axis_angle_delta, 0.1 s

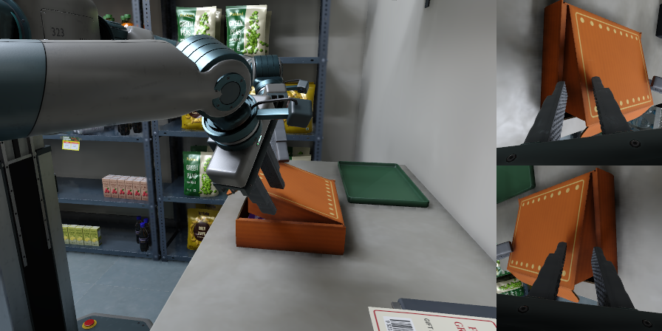R 591 -230 957, 21 64 -74, -22 -71 -67, 36. L 592 -6 951, 21 -64 -74, 21 -71 67, 36. Base. Camera 636 -774 1166, -14 95 -28, 99 15 0

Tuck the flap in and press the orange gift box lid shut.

right position: 0.3 -0.3 2.5; rotation: -0.26 -0.70 0.66 6.8
left position: 0.0 0.0 0.0; rotation: 0.99 0.16 0.02 0.1; gripper: 3.6
base: 0.0 0.0 0.0
